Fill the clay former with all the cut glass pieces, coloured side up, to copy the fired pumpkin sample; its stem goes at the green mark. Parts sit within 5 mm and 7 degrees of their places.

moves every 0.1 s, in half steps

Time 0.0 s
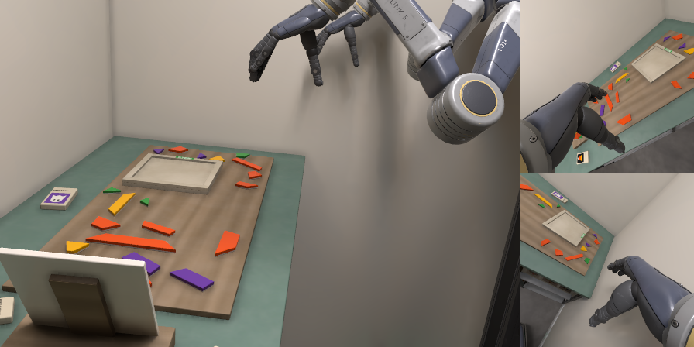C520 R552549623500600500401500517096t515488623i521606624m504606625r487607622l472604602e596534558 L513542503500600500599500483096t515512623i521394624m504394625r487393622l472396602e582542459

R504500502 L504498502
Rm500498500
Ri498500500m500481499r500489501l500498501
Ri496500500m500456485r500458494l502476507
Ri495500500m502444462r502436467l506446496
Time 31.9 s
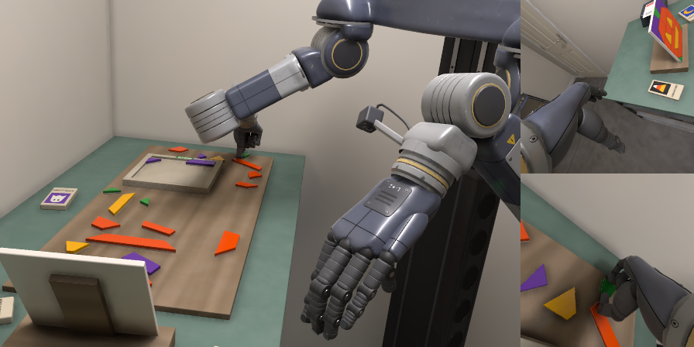C520 R492624625500600500513500599014t517526607i517566608m506545563r490542557l478541551e479570522 L527577376500600500580500560096t515512623i521394624m504394625r487393622l472396602e606578395

Re553572493
Rr499501499e550562499
R502494502t499504498i501494498e534540501
R502486500t499503498r500501500e516516503
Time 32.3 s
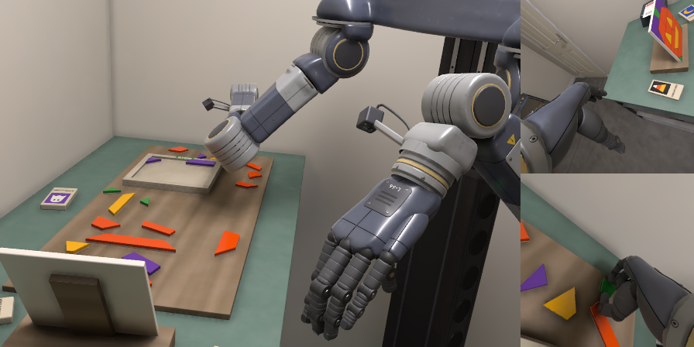C520 R492623625500600500513500599014t517526607i517566608m506545563r490543556l478542551e489583522 L527578376500600500580500560096t515512623i521394624m504394625r487393622l472396602e606578395

R502472500t499502498i501496498m500500501r500500501l501500501
R496464498m500500502r500500502l501499502
R479464484m500499503r500499503
R459468470l500499502
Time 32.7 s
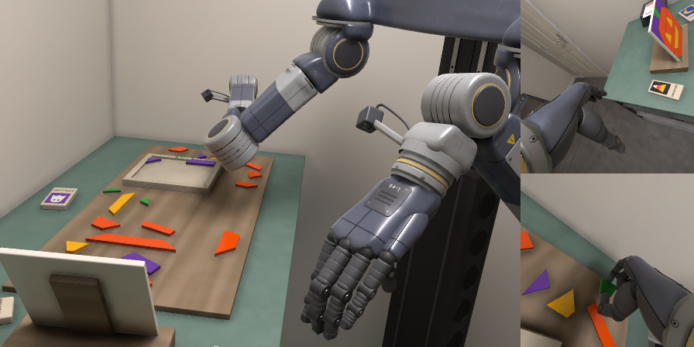C520 R490616623500600500513500599014t517526606i518566608m506545565r490542558l479541552e488581521 L527577376500600500580500560096t515512623i521394624m504394625r487393622l472396602e606578395

R442476457
R432484448500498500500
R431492445
R429496447t500502499m500500501e506482456
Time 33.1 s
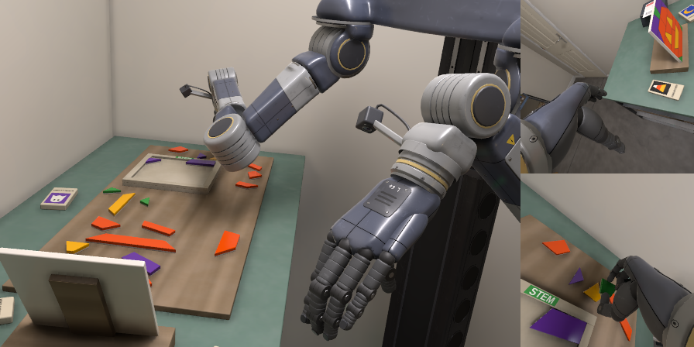C520 R476613612500600501512499599014t517526606i518566608m506544566r490542559l478541553e489578511 L527578376500600500580500560096t515512623i521394624m504394625r487393622l472396602e606578395

R429500447e506482460
R429502447
R430506447
R434510450
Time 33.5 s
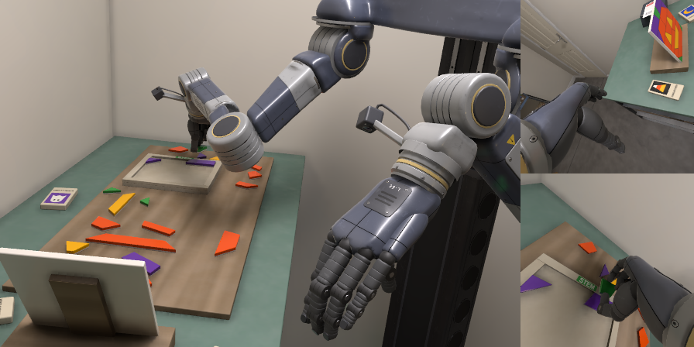C520 R460613600500600501512499599014t517526607i518566608m506544567r490542559l478541553e491575504 L527578376500600500580500560096t515512623i521394624m504394625r487393622l472396602e606578395

R447516461498498500500
R466516475t500503498i501495498m500500499
R485510489m500501498r500500499l501501499
Rt499502499i500496499
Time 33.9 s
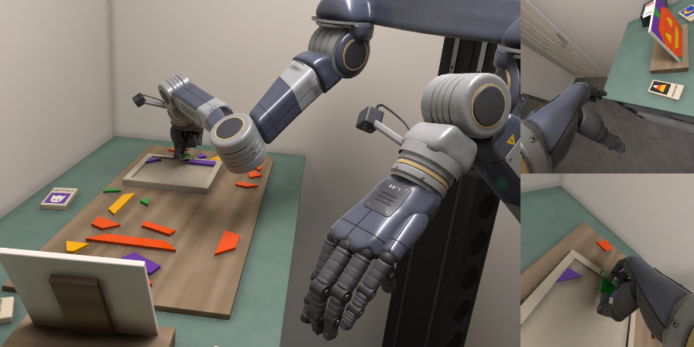C520 R452616593500600500511500599014t517526607i518566608m506544566r490542559l478541553e492575502 L527578376500600500580500560096t515512623i521394624m504394625r487393622l472396602e606578395

Rm500501500l501500500
Rm500499501r500500501
hold
hold
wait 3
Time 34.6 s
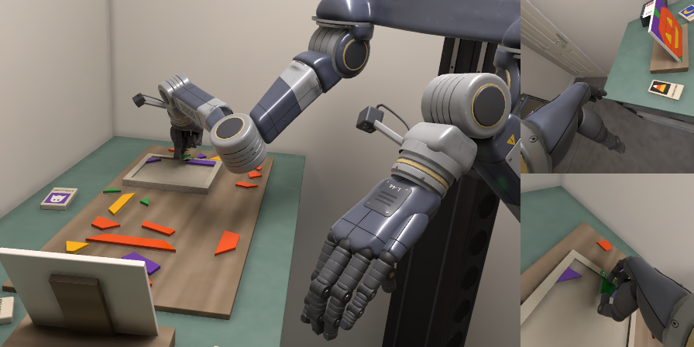C520 R452616594500600500511500599014t517527607i517566609m506544566r490542559l479541553e492575502 L527578376500600500580500560096t515512623i521394624m504394625r487393622l472396602e606578395

hold
R502500502
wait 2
R503502510503504510500
R504504518505506516500e504502498
R505502514501504512500
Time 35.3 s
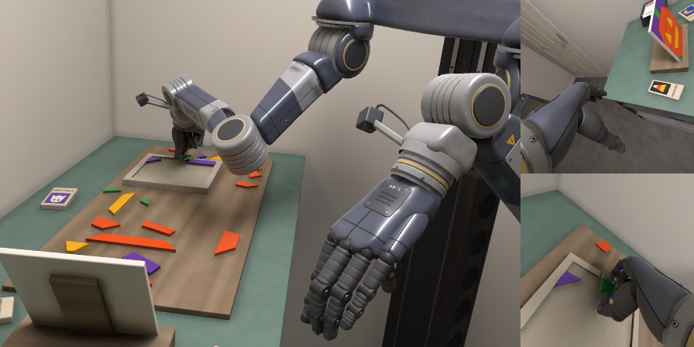C520 R452617596494600502513499599014t517527607i517566609m506544566r490542559l479541553e493576502 L527578376500600500580500560096t515512623i521394624m504394625r487393622l472396602e606578395

R503502508499502506500
R502512504
R502518502
R504514502
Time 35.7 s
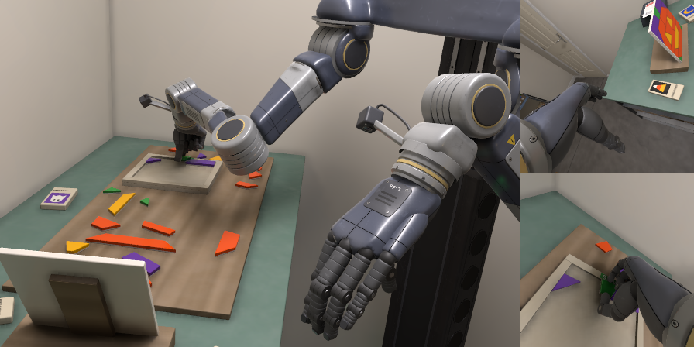C520 R452619597491600501514500599014t517527607i517566609m506544566r490542559l479541553e493576502 L527578376500600500580500560096t515512623i521394624m504394625r487393622l472396602e606578395

hold
R504500502
hold
hold
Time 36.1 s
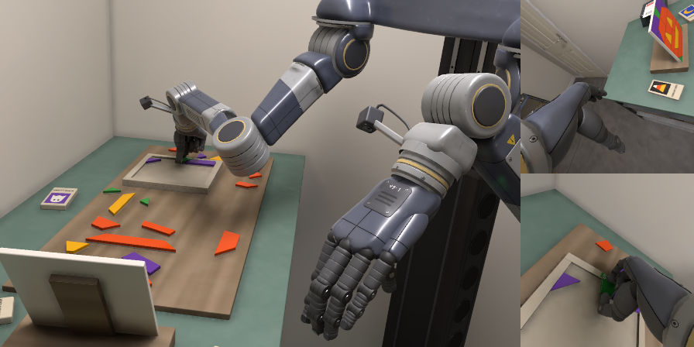C520 R452620597491600502514500599014t516526607i517566609m506544566r490542559l479541553e494577503 L527578376500600500580500560096t515512623i521394624m504394625r487393622l472396602e607578395

hold
Rt500501499i500498499
R502496502t501500500i500500501
R502486502t500498500i500502500
R500478496t500497500i500503500
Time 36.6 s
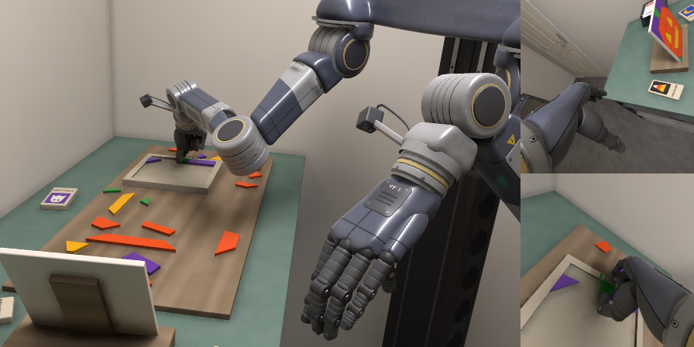C520 R452618597491600502514500599015t517526607i517567609m506544566r490542559l479541553e493576503 L527578376500600500580500560096t515512623i521394624m504394625r487393622l472396602e607578395

R484476472500494500500t499496500i499505499m500500501r500500501l500500501
R467478447500486498500t500498500m500500504r500499503l500499502
R455484426500482496500i500502499m500500506r500499505l501498503
R446490415498478496500m500500506l501498503e521488464
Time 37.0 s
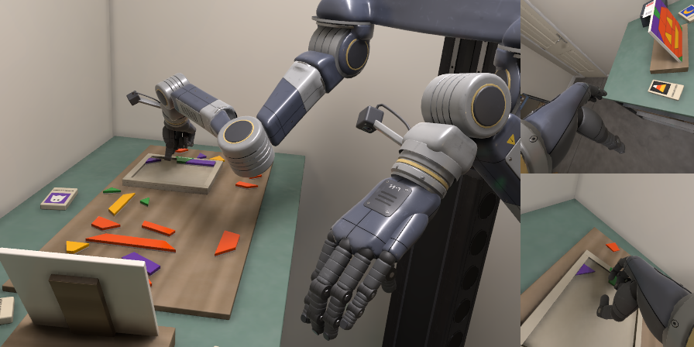C520 R445614584493600501504499600020t516523607i517571608m506544571r490541563l479539556e496575497 L527578376500600500580500560096t515512623i521394624m504394625r487393622l472396602e606578395

R444494411498478496500i500499500r500499503l501499503e519486466
R444498411500478496500i500499500m500500502r500500502l500500502e519488470
R444500411500478496500r500500502
R444502411498478496500l500500501
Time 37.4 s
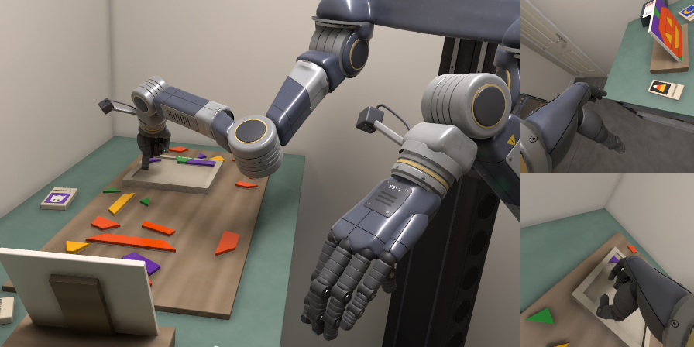C520 R432614564496600500487499599019t516523607i517570608m506543574r490540566l479539558e501573491 L527578376500600500580500560096t515512623i521394624m504394625r487393622l472396602e606578395

R444508411500476496500l500500501
R446512413500478496500
R458516432500482496500e501492494
R470518453500488498500
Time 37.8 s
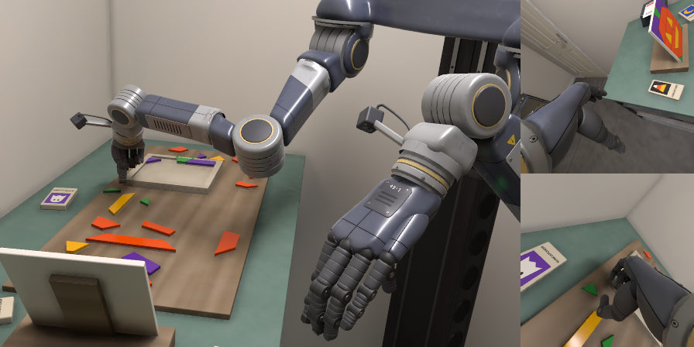C520 R422617546500600501472499596019t516523607i517570608m506543574r490541566l479539559e502572489 L527578375500600500580500560096t515512623i521394624m504394625r487393622l472396602e607578395

R486514475498494500500
hold
R502500502
hold
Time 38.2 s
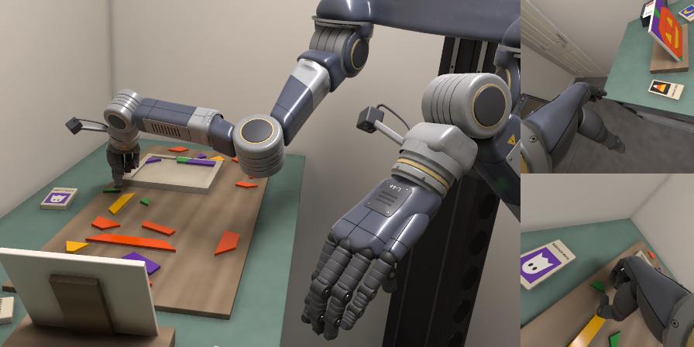C520 R421618544500600500471500596019t516523607i517570608m506543574r490541566l479539559e502572489 L527578376500600500580500560096t515512623i521394624m504394625r487393622l472396602e607578395

hold
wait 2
R491512505t500501499i500499499
R483524509t501504499i501497499m500500499r500500499l500501499
R487528509t501503500i501497500m500500501r500499500l500501500
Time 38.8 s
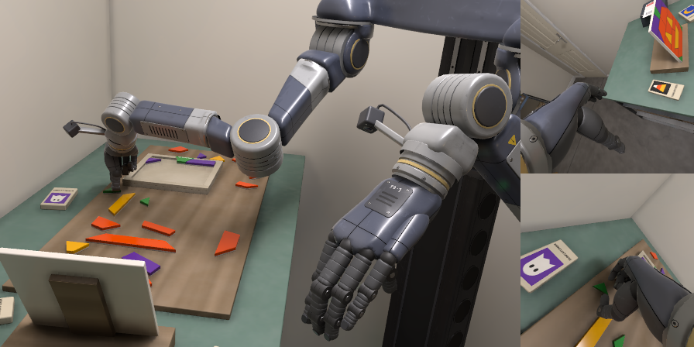C520 R419621545500600500471500596017t517524606i517569607m506544574r490541566l479539559e501572490 L527578375500600500580500560096t515512623i521394624m504394625r487393622l472396602e607578395

R493522505t500501500i500499500
Rt500503499i500497499m500500499r500500499l501500499
R502502502t500499500i499500500m499500500r500501500l501500501
Rt500501500i500497500m500500499r500501499l501500500
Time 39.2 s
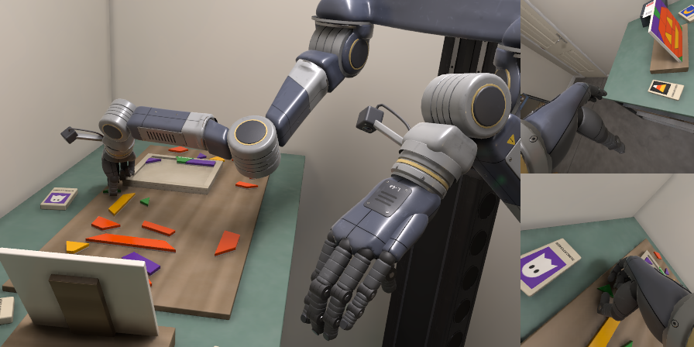C520 R418624546500600500471500596013t517527606i517566607m506543573r490540565l479539558e500573492 L527578376500600500580500560096t515512623i521394624m504394625r487393622l472396602e607578395

Ri500500501m500500501r500500501l500500501
Rt500502500i500498500m501500500r500500499
Rt500504500i500496500m500500501r500500501
Rt501504500
Rt500504500i500495500
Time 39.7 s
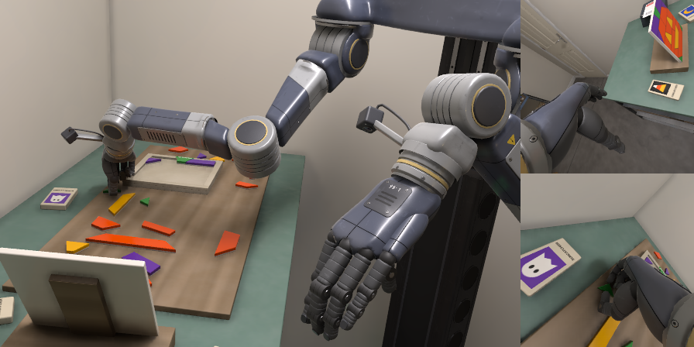C520 R418624546500600500471500596009t517530606i518563607m506543574r490540566l479539559e500573492 L527578376500600500580500560096t515512623i521394624m504394625r487393622l472396602e607578395

Rt500503500i500495500
Rt500499500i500499500
Rt500501498i500497498m500500498r500500497l500500498
Ri501497498m500500497
